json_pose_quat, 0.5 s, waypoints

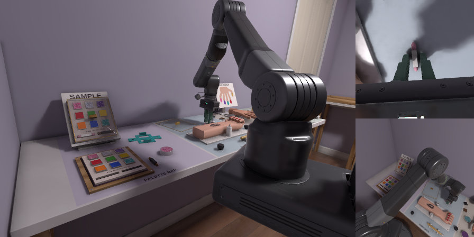R 476 -441 18, 0 0 -100, 95 -31 0, 20. Base. Camera 3 514 318, 56 -78 -27, -80 -59 5
{"arm": {"position": [0.476, -0.441, 0.018], "rotation": [0.000, -0.810, -0.587, 0.000], "gripper": 0.020}, "base": [0.000, 0.000, 0.000]}

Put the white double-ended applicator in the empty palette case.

{"arm": {"position": [0.476, -0.441, 0.017], "rotation": [0.001, -0.810, -0.587, 0.000], "gripper": 0.011}}
